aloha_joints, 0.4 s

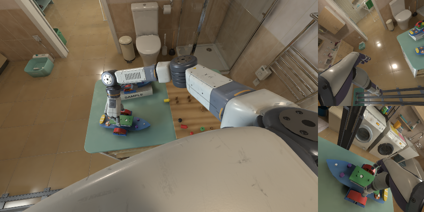R joints 67 6 -94 65 110 -78 -99, 449 55 98, 0 0 -100, -88 48 0, 53, tips 15 0 125, 15 92 125, 6 43 74, -10 40 66, -22 39 60. L joints -49 78 99 113 95 -103 11, 338 506 532, 0 0 -100, -100 0 0, 96, tips 15 12 123, 21 -106 124, 4 -106 125, -13 -107 122, -28 -104 102. Torso joints 873. Base. Head -23 60. Camera 111 -25 707, 46 -20 -87, -39 -92 0
[-0.847, 1.364, 1.733, 1.965, 1.649, -1.796, 0.195, 1.00, 0.015, 0.012, 0.123, 0.021, -0.106, 0.124, 0.004, -0.106, 0.125, -0.013, -0.107, 0.122, -0.028, -0.104, 0.102, 1.175, 0.110, -1.633, 1.126, 1.914, -1.367, -1.725, 0.55, 0.015, 0.000, 0.125, 0.015, 0.092, 0.125, 0.006, 0.043, 0.074, -0.010, 0.040, 0.066, -0.022, 0.039, 0.060, 0.873, 0.000, 0.000, 0.000, -0.401, 1.048]

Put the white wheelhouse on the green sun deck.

[-0.847, 1.365, 1.734, 1.965, 1.650, -1.797, 0.195, 1.00, 0.015, 0.012, 0.123, 0.021, -0.106, 0.124, 0.004, -0.106, 0.125, -0.013, -0.107, 0.122, -0.028, -0.104, 0.102, 1.210, 0.344, -1.669, 1.385, 1.926, -1.369, -1.713, 0.40, 0.015, 0.012, 0.124, 0.015, 0.079, 0.125, 0.006, 0.043, 0.074, -0.010, 0.040, 0.066, -0.022, 0.039, 0.060, 0.872, 0.000, 0.000, 0.000, -0.399, 1.048]
